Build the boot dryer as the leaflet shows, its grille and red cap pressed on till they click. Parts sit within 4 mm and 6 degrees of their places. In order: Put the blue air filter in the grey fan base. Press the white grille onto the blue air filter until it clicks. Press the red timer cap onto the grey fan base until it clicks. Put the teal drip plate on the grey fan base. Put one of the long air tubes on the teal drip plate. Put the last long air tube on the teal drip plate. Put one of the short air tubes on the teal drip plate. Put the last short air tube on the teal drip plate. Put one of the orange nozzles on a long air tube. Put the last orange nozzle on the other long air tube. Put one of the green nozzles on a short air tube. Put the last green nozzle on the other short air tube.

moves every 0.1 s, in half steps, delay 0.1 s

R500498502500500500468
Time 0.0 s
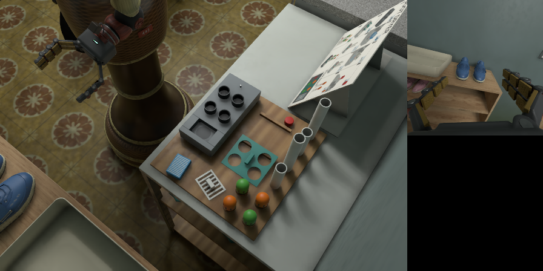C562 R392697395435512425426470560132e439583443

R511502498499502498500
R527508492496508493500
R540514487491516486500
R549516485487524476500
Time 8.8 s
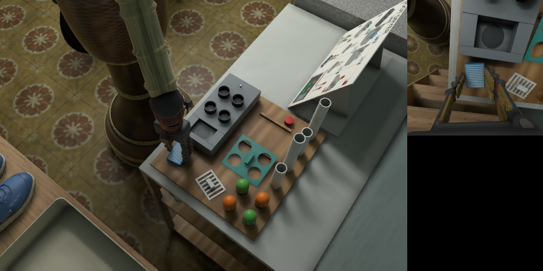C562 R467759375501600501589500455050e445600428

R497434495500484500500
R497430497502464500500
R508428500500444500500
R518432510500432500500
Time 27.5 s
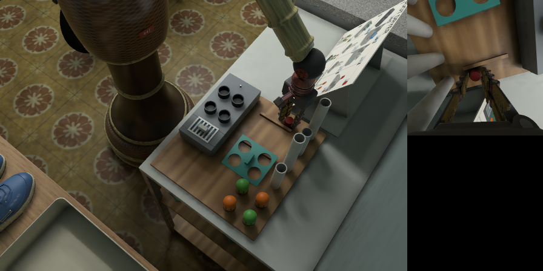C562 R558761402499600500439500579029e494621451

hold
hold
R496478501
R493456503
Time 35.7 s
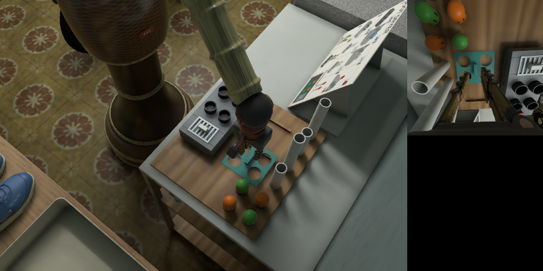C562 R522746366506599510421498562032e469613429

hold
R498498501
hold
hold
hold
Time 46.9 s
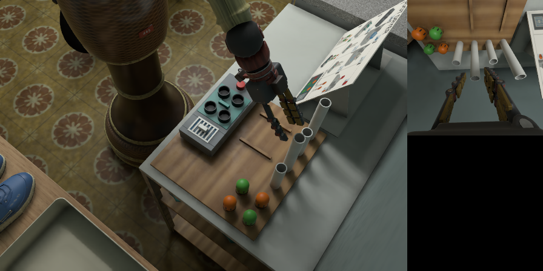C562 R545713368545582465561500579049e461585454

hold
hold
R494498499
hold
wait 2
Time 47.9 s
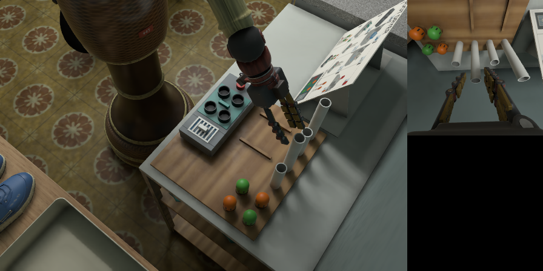C562 R547718365545582465561500579049e464590451

R521542482
R513524489500500500478
R503508497
R498500500
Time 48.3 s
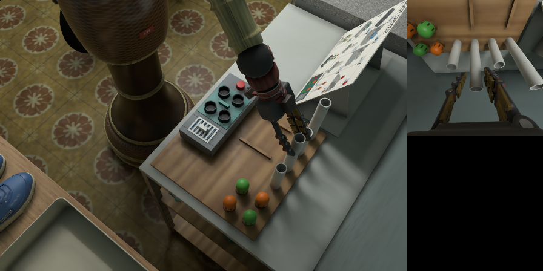C562 R551725362544583466561500579049e468596447

hold
hold
hold
hold
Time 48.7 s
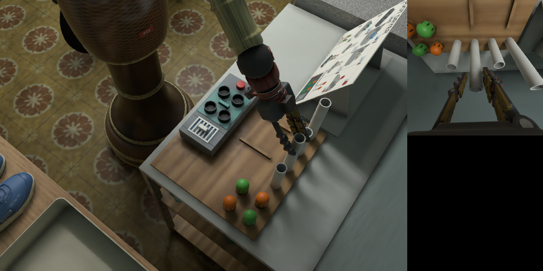C562 R551725362544583466561500579032e468597447

hold
hold
R496474501
R495448503498500500494
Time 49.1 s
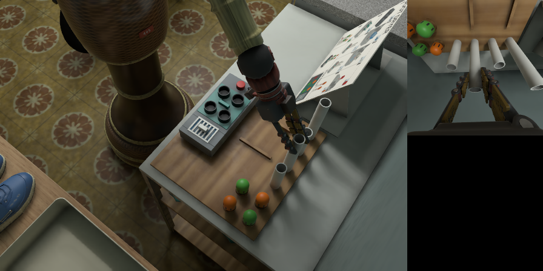C562 R551724362544583466561500579031e468596447

R495418503
R488412509
R473412520
R453426536
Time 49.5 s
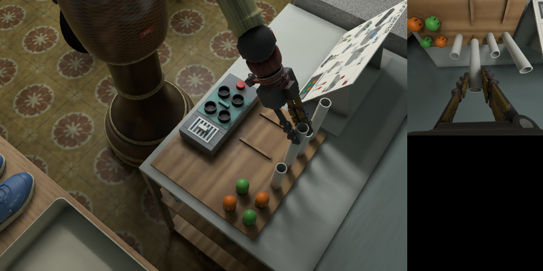C562 R549707364544582465561501579031e464583452

R430442554
R417454565502500500500
R408466571
R407474573
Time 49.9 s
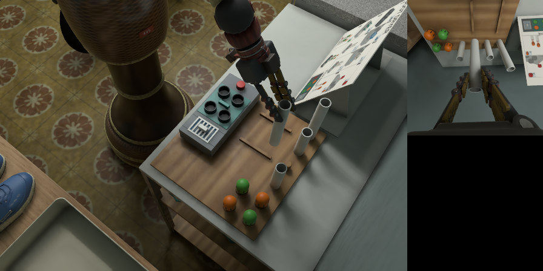C562 R534697376545582465561501579031e451571464

R405482574
R405488574
R405496574
R409506573
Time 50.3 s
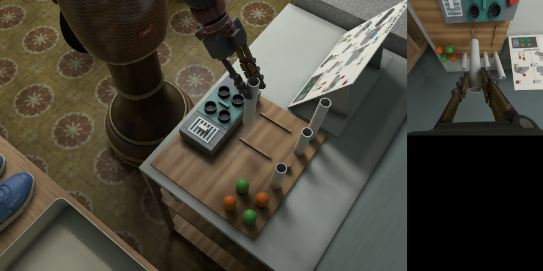C562 R515694391545582465561501579031e436566479

R422528560
R440544546
R465548527
R483538510
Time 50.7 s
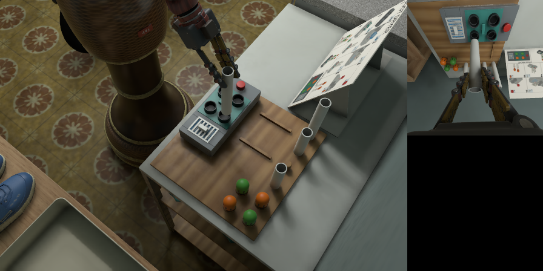C562 R503701401545582465561500579031e428572488

R494522501
hold
R496496501
R495496503
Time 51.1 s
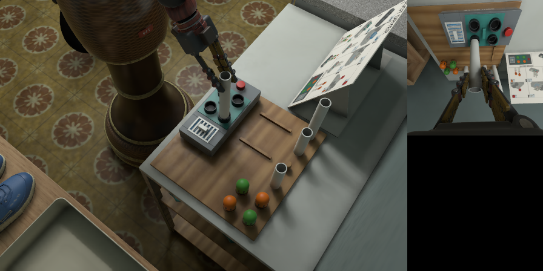C562 R503704401544583465561500579031e428574488

hold
hold
hold
hold
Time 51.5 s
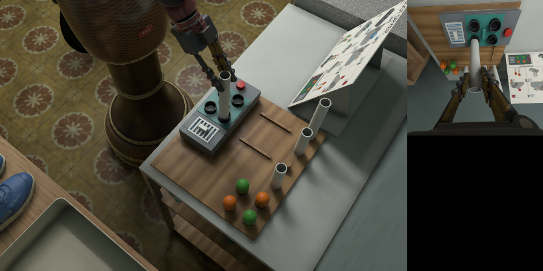C562 R503705401544583465561500579031e428574488

hold
R498496501
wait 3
R500498502
R501498502500500502500
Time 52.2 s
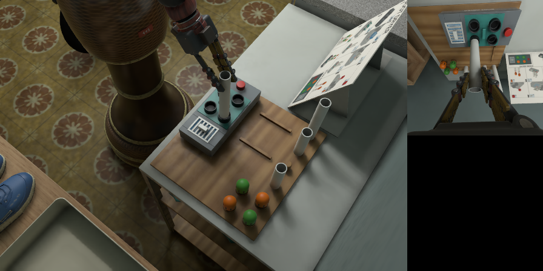C562 R503705401544583465561500579031e428574488

R501502502
R500508502
R498518501
R496524501e507520489
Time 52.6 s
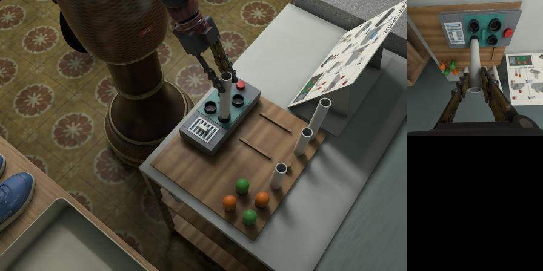C562 R504707401543583465561501579031e429575487

R496524501e509516486
R496520501
R498508501
hold
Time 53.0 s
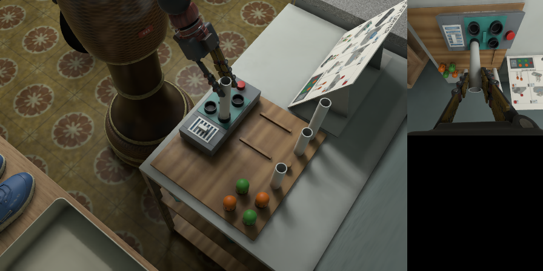C562 R504711401544583465561501579031e430578485

hold
hold
R498496500500500500515
hold
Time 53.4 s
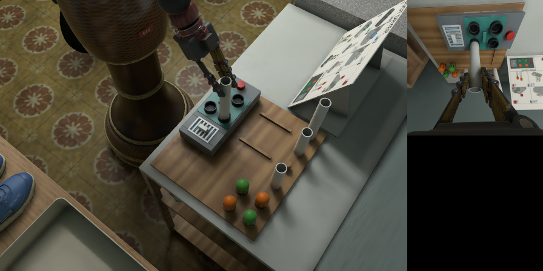C562 R504711401543583465561501579031e430578485

hold
R496496501
hold
hold
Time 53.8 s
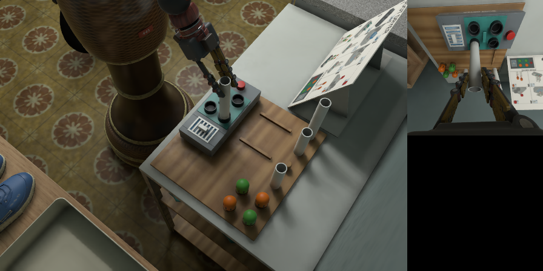C562 R503711401544583465561501579041e430578485

hold
hold
hold
hold
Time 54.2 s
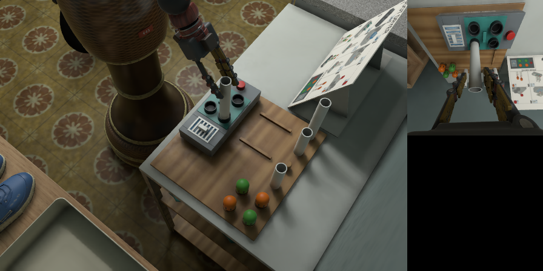C562 R503711401543583465561501579046e430578485

R498496501
hold
hold
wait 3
R498476501
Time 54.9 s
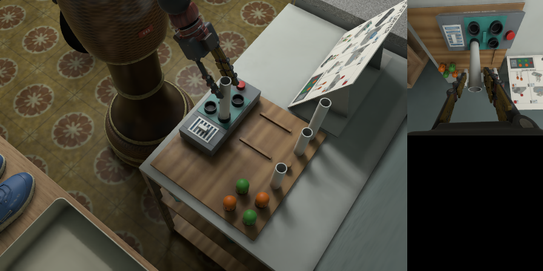C562 R504711401543583465561501579046e430578485

R498452501
R500424500
R506414499502500500503
R530420497502498500500
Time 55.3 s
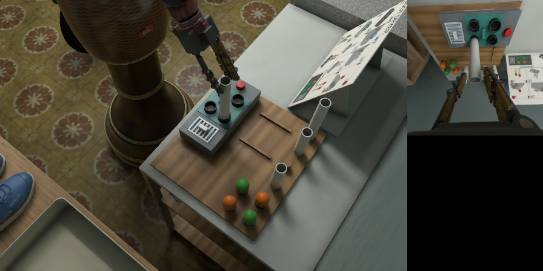C562 R504701401544583465561501579046e430567487

R555440494502496500500
R582468492500492500500
R599490488500488498500
R605510490500488498500
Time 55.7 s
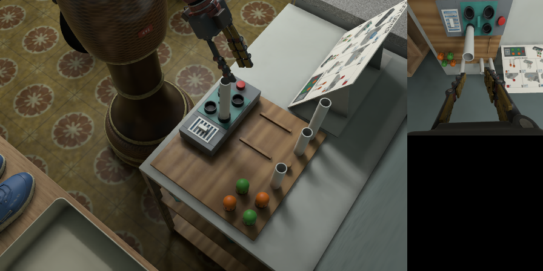C562 R517691400545583467558501581049e439561480

R605520491500488498500
R602528493500488498500
R603530491499488496500
R601534491499488496500
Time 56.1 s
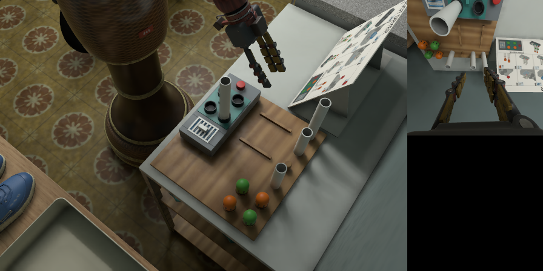C562 R539697398547583471551500586049e453568472

R597538490500488498500
R588542485500490498500
R576546483499492498500
R550538487
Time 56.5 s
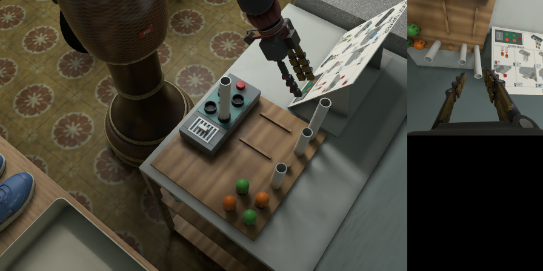C562 R559706395549583475545500589049e466579465

R528526492
R509508496
R498500500
hold
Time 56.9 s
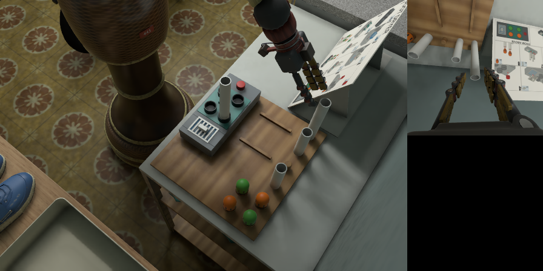C562 R565711394550583475544500590049e469583463

R496498499
hold
hold
hold
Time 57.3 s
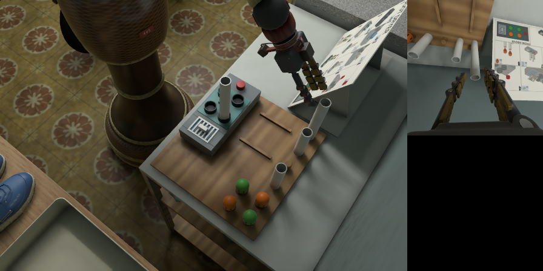C562 R565712394551583475544500590049e469583463

hold
R496496501
hold
R498500500
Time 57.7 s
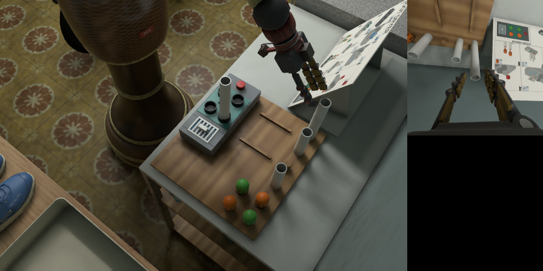C562 R565712394551583475544500590049e469583463

R505512497
R514528493500498498500
R524546487
R528552484
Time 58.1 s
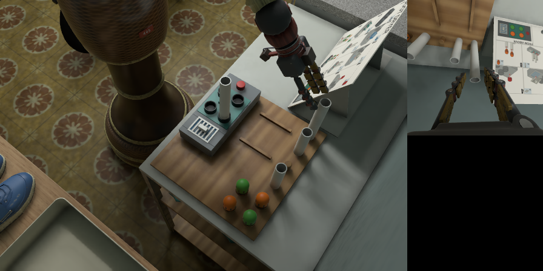C562 R568717392551582476543500590049e472589461

R526542487500500500500
R516526491500500500478
R507508497
R498502501
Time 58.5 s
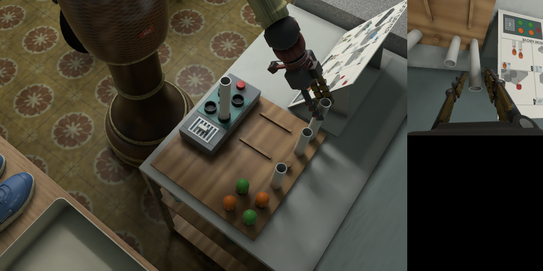C562 R573725390551583476543500590049e476596458

hold
hold
hold
hold
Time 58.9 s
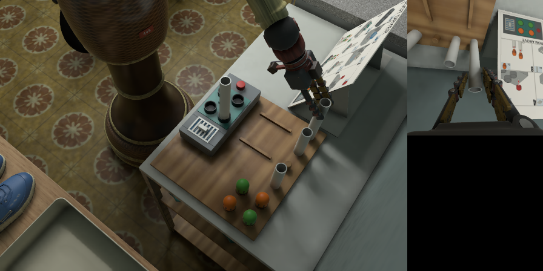C562 R573725390551583476543500590033e476596458

hold
hold
hold
R496496501500500500496
R496486501
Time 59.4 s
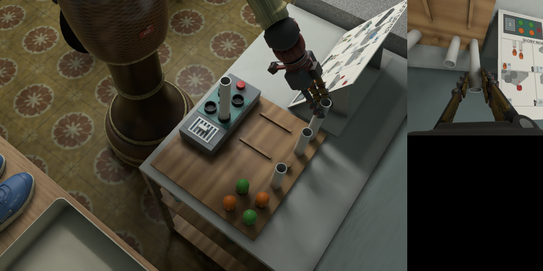C562 R573725390551583476543500590030e476596458

R496468501
R496438499
R496414501
R484406507
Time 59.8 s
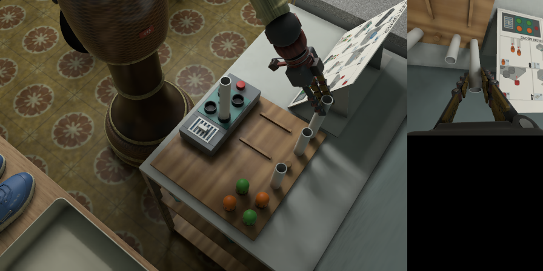C562 R573717390551583476543500590030e475588460

R466414515
R443430524
R422442533
R408456540
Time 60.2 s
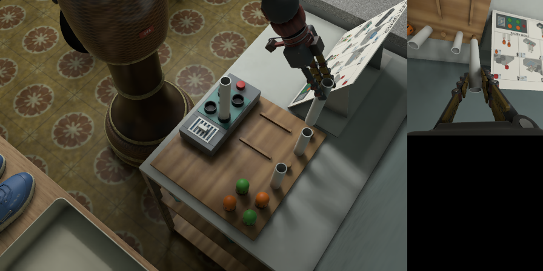C562 R566701393551582476543500590030e465575466

R404464543
R402472543
R400480542
R399488544502500500500
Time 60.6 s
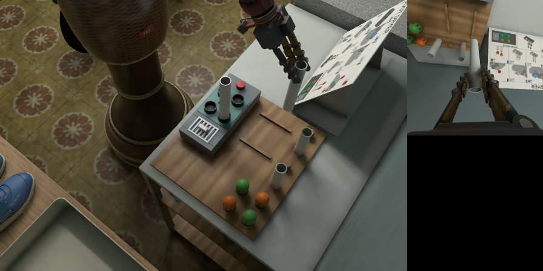C562 R546694402551582475543500590030e450567476

R399494544
R399502544
R404512541
R418528536e466502521
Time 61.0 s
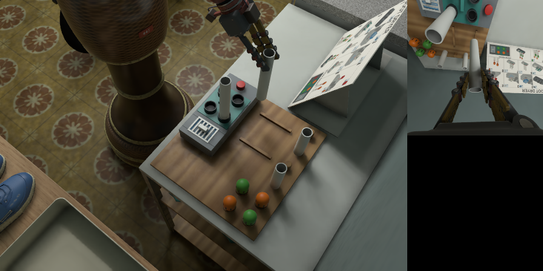C562 R524693412552582476543499590030e435566486

R436544528
R457550517
R477542509
R489522504
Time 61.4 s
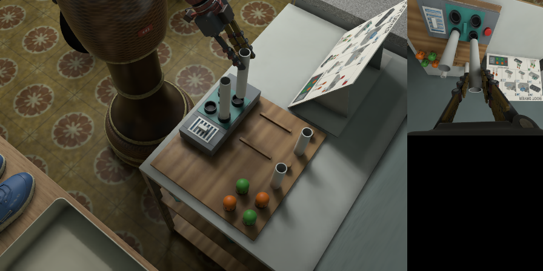C562 R515702415551582476543499590030e431570489

R494508501
R496500501
R496498501
hold
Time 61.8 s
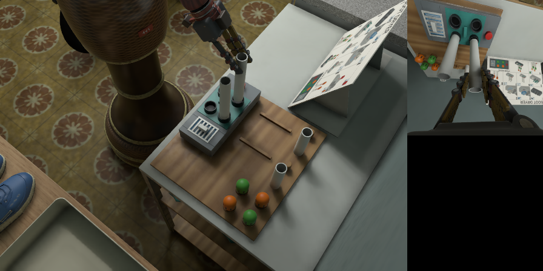C562 R515704416551583476543499590030e431572489

hold
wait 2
R498498500502500500500
R498500500
R498504500
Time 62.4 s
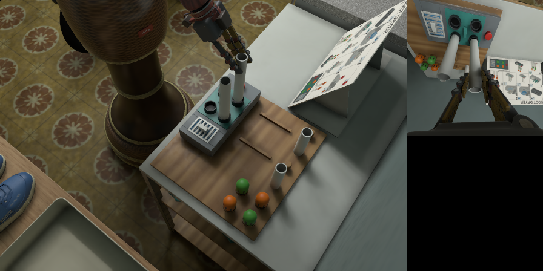C562 R515704416551583477543499590030e432571488

R496512501
R496518501
R496522499
R496524501
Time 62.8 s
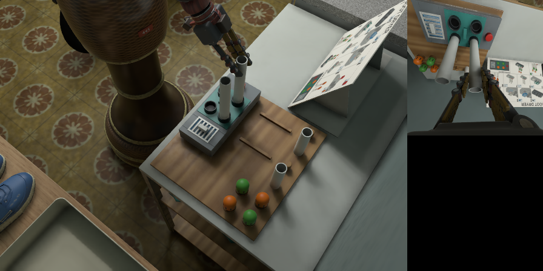C562 R515709416551583477543499590030e432575487

R496520501
hold
R498500501
hold
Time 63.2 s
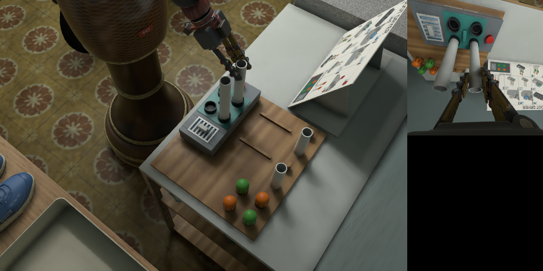C562 R515711416551583477543499590030e432577487

hold
R496498499500500500516
R496496499
hold
R498496501
hold
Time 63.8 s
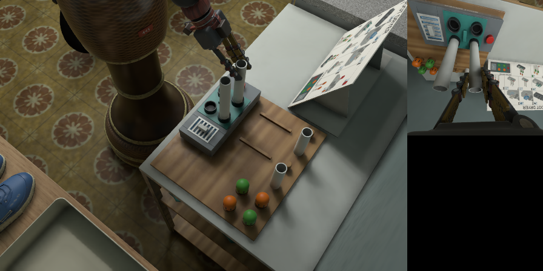C562 R515711415551583477543499590035e433577487

hold
hold
hold
hold
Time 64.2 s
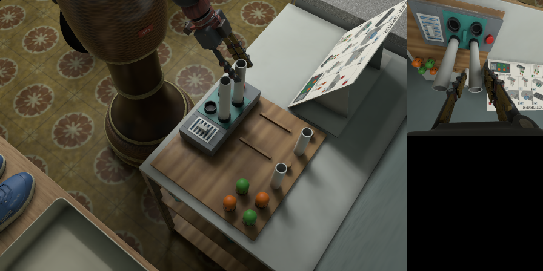C562 R515711416551583477543499590046e433577487

hold
hold
hold
hold
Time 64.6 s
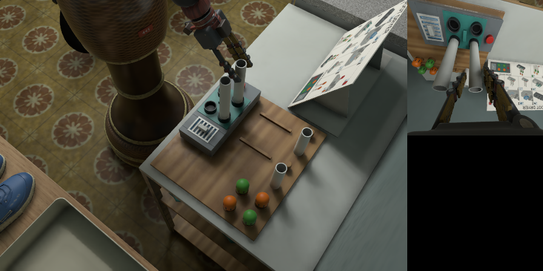C562 R515711416551583477543499590046e433577487

hold
hold
hold
hold
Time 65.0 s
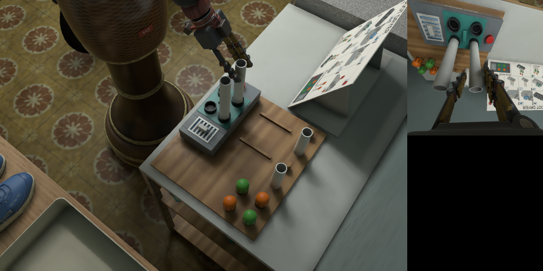C562 R515711416551583477543499590046e433577487

hold
hold
R496474499
R496448499
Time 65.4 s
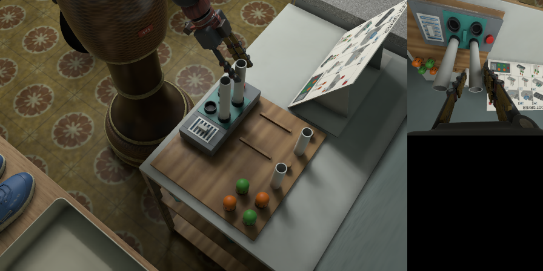C562 R515710416551583477543499590046e432576487

R501420496
R505414495500500500503
R526426477500498500500
R546450459
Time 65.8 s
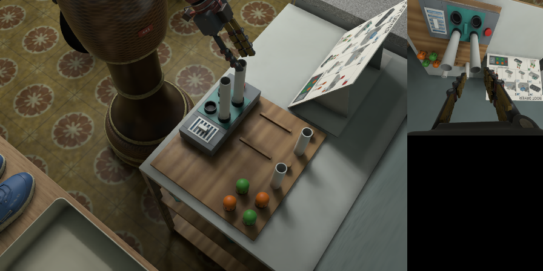C562 R517694414551583476543499590046e432564488

R567482440
R578506430500496500500
R578530428
R574540431499496498500
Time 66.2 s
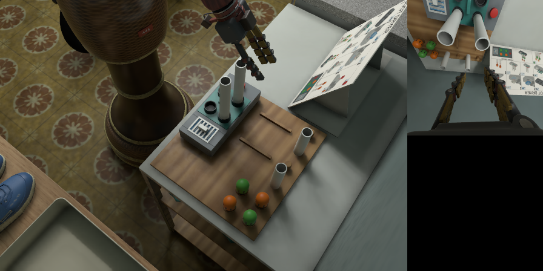C562 R533696400551583478541499591049e445567475

R564552435499496498500
R560560438
R553570440499496498500e561580430
R548580445e556586435
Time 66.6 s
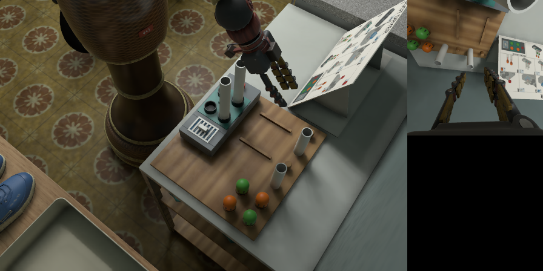C562 R546709387551583480538499592049e457581461

R535586455497498497500
R524586469497498497500
R515562481
R509538490
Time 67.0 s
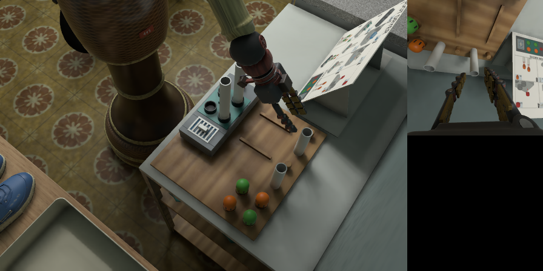C562 R553727380552583480537499593049e464597453

R502516499
R500504502
R498496500
hold
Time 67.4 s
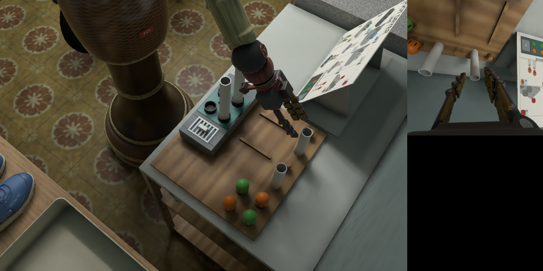C562 R554729379553583479537500593049e465600453

hold
hold
hold
R507512497
R516528493
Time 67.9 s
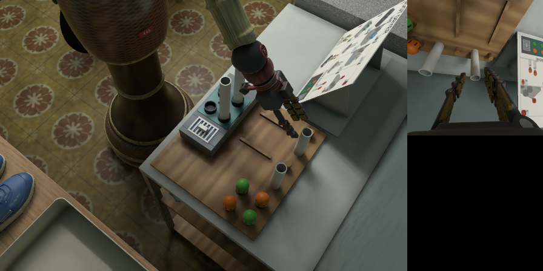C562 R554730379553582479537500593049e465601452

R525548489
R530552484
R525544489
R516526493498500500478
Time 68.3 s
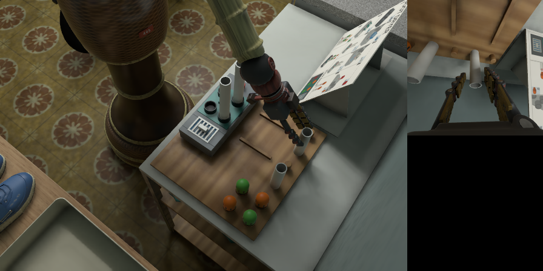C562 R561741376552583480537500593049e471611448

R507508497
hold
R498496500
hold
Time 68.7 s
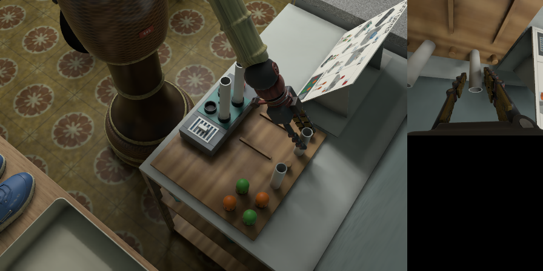C562 R562742376552583479537500593040e472613448

hold
hold
hold
hold
R495496503500500500495
